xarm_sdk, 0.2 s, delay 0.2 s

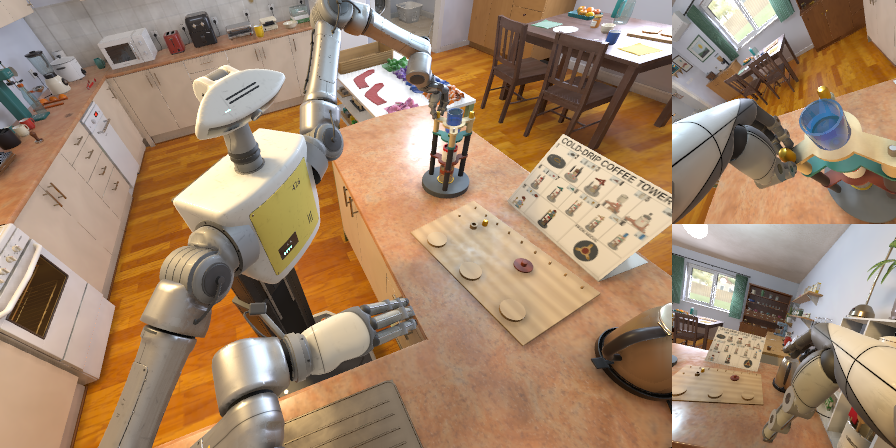R 410 -167 417, 18 61 -77, 74 43 52, 104, tips 9 -10 133, 25 112 135, 7 113 135, -11 113 131. L 285 772 320, 1 4 -100, -34 -94 -4, 18, tips 16 -33 134, 26 -68 135, 7 -68 135, -11 -45 62. Base. Camera 529 -396 927, -40 58 -71, 88 45 -13
right.set_servo_cartesian([410.0, -166.6, 416.8, 146.0, -21.8, 134.5])
right.set_gripper_position(850)
right.move_thumb(8.8, -10.0, 133.1)
right.move_index(24.9, 112.3, 134.9)
right.move_middle(6.5, 112.7, 135.3)
right.move_ring(-11.4, 113.1, 131.3)
left.set_servo_cartesian([285.2, 772.1, 319.9, -177.6, 0.2, -19.8])
left.set_gripper_position(151)
left.move_thumb(15.7, -33.2, 133.7)
left.move_index(26.0, -68.2, 135.1)
left.move_middle(6.6, -67.5, 135.0)
left.move_ring(-10.8, -45.4, 61.7)
base.move(0.0, 0.0, 0.0)

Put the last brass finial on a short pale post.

right.set_servo_cartesian([410.1, -166.5, 416.7, 146.0, -21.9, 134.6])
right.move_thumb(8.8, -9.9, 133.1)
right.move_index(24.9, 112.2, 134.9)
right.move_ring(-11.4, 113.0, 131.4)
left.set_servo_cartesian([286.9, 771.3, 341.0, -177.6, 0.1, -19.8])
left.set_gripper_position(380)
left.move_thumb(13.3, -19.6, 133.7)
left.move_index(26.0, -82.5, 135.1)
left.move_middle(6.6, -82.0, 134.9)
left.move_ring(-10.7, -43.5, 70.8)
